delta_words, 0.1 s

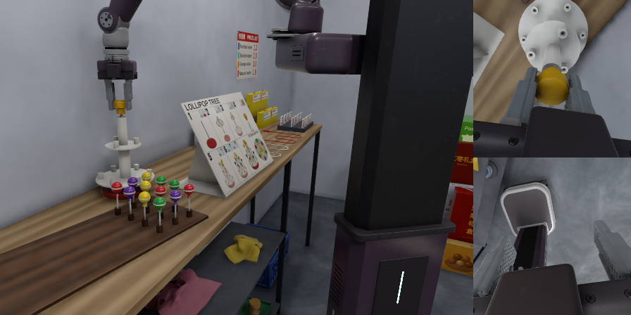R 503 78 1238, 0 100 0, 98 0 22, 94. L -324 144 985, 1 100 0, -100 1 -5, 36. Base. Camera 401, 1 28 96, 100 -3 0

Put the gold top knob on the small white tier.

R right 0 L right 1 down 7 tipaway 0 close 10 B500500500
